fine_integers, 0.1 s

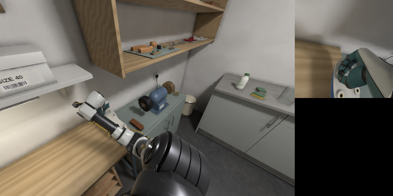R 506 -436 1024, 1 1 -100, 63 -77 0, 9, tips 15 34 124, 23 58 125, 5 58 125, -10 41 58, -21 41 53. Base. Camera 28 -85 1535, 31 -74 -60, -92 -39 1
50605,-43573,102356,-29587,-10544,-212,927,1454,3398,12444,2349,5810,12496,527,5842,12518,-950,4053,5783,-2121,4054,5304,0,0,0

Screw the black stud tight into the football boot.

50693,-43602,102372,-31275,-3132,-72,0,1743,4882,11947,2213,5185,12272,611,5224,12183,-962,4082,5732,-2107,4109,5137,7,1,4
